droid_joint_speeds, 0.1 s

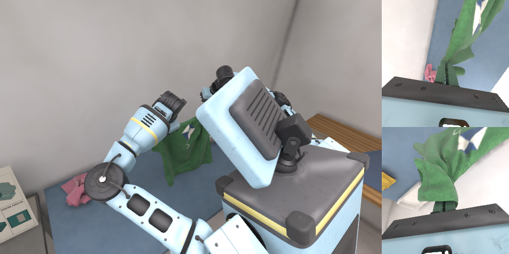R joints 123 28 -67 93 82 -103 -93, 547 -122 435, 43 8 -90, 35 90 25, 2. L joints 127 32 -77 101 82 -91 -20, 546 111 414, 51 -12 -85, -86 -6 -50, 4. Torso joints 456. Base. Camera -63 443 911, 64 -51 -57, -61 -80 2

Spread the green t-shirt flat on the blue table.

[0.13, 0.01, -0.20, -0.09, 0.20, 0.09, -0.70, 1.00, 0.00, 0.00, 0.00, 0.01, 0.00, 0.00, 0.01, 0.95, -0.001, 0.000, 0.000, 0.00]
